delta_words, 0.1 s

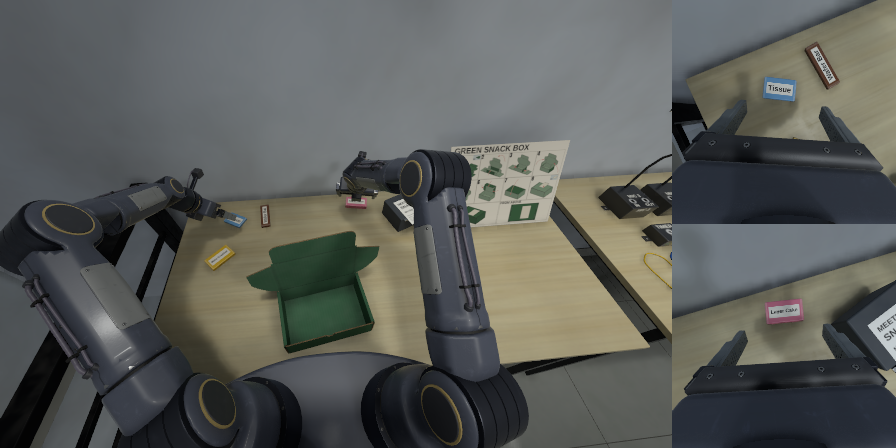R 76 684 667, 6 87 48, 99 -1 -11, 110. L -400 684 582, 19 87 45, 92 -1 -39, 106. Base. Head -5 52. Camera 797, 0 79 61, 100 0 0

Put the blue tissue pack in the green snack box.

R down 13 away 11 tipaway 1 cw 1 L left 9 down 13 away 7 tipaway 1 cw 2 B500500500
